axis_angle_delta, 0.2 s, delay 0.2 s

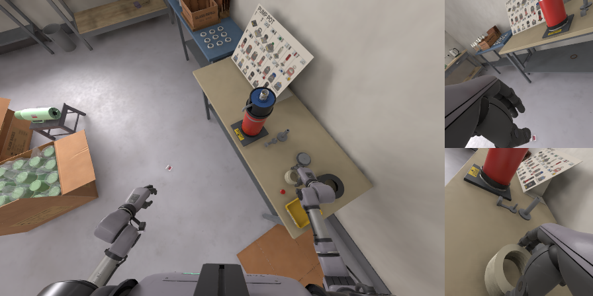R 363 -415 64, 0 0 -100, 100 -1 0, 80, tips 15 -1 125, 25 94 126, 5 95 125, -12 41 56, -27 39 52. L 230 340 173, 0 0 -100, -99 15 0, 26, tips 15 -26 124, 22 -67 125, 5 -68 125, -11 -40 66, -27 -38 60. Base. Camera 215 1 924, 35 1 -94, 2 -100 0

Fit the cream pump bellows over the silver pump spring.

right position: 3.9 2.6 7.9; rotation: 0.03 -0.03 1.00 3.6; gripper: 6.6; thumb: 0.2 1.4 0.1; index: -0.1 -0.8 0.1; middle: 0.0 -0.8 0.0; ring: 0.0 0.0 0.0; little: 0.0 0.0 -0.1
left position: 0.0 0.0 0.0; thumb: 0.0 -0.1 0.0; index: 0.0 0.0 0.0; ring: 0.0 0.0 0.0; little: 0.0 0.0 0.0
base: 0.0 0.0 0.0
